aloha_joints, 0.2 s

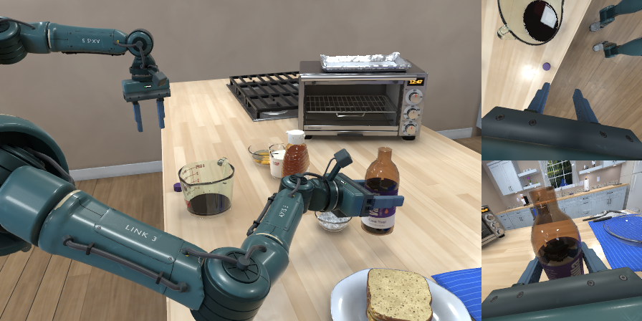R joints 37 59 -41 85 -12 -53 -97, 622 -550 128, 79 -59 -18, -60 -80 1, 66. L joints 116 6 -117 61 -55 84 105, 549 38 207, 0 0 -100, -85 53 0, 46. Torso joints 448. Camera -154 -740 527, 75 53 -39, 56 -83 -4
[2.031, 0.107, -2.050, 1.072, -0.965, 1.460, 1.831, 0.42, 0.648, 1.031, -0.716, 1.487, -0.216, -0.920, -1.689, 0.60, 0.448]

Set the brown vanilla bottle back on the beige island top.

[2.032, 0.108, -2.050, 1.075, -0.965, 1.460, 1.832, 0.42, 0.663, 0.993, -0.712, 1.371, -0.255, -0.903, -1.663, 0.51, 0.448]
